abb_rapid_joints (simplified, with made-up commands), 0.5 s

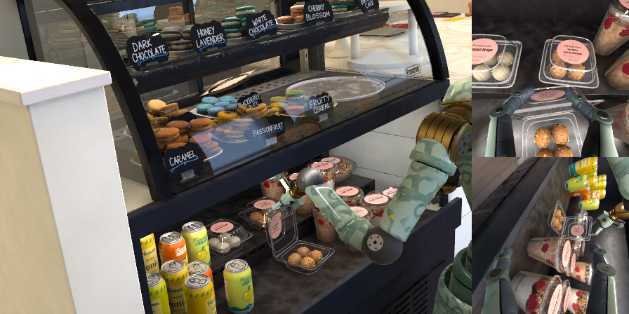R joints 11 31 -64 140 -7 -51 24, 247 69 654, 49 73 -47, 34 34 88, 83, tips 0 -50 96, 0 49 97. L joints 21 34 1 112 -150 68 -80, 499 279 679, 75 -3 -66, -4 -100 0, 35, tips 0 23 96, 0 -23 96. Torso joints 158. Camera -503 1288 1342, 71 -62 -33, -68 -72 -10
T_ROB_R: MoveAbsJ [10.7,31.4,-64.2,140.0,-6.5,-50.5,24.4], v10, fine, tool0;
T_ROB_R: g_MoveTo 83.2;
T_ROB_R: Set_thumb [0.0,-49.5,96.4];
T_ROB_R: Set_index [0.0,49.0,96.9];
T_ROB_L: MoveAbsJ [21.5,34.1,0.5,111.8,-150.4,68.3,-79.8], v10, fine, tool0;
T_ROB_L: g_MoveTo 34.9;
T_ROB_L: Set_thumb [0.0,23.0,96.4];
T_ROB_L: Set_index [0.0,-22.8,96.4];
Set_torso [157.9];

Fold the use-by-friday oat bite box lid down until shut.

T_ROB_R: MoveAbsJ [10.9,31.3,-64.2,140.1,-6.4,-50.6,24.4], v10, fine, tool0;
T_ROB_L: MoveAbsJ [1.2,33.7,8.7,128.5,-152.2,67.0,-76.8], v200, fine, tool0;
T_ROB_L: g_MoveTo 35.3;
T_ROB_L: Set_thumb [0.0,22.9,96.2];
T_ROB_L: Set_index [0.0,-23.2,96.5];
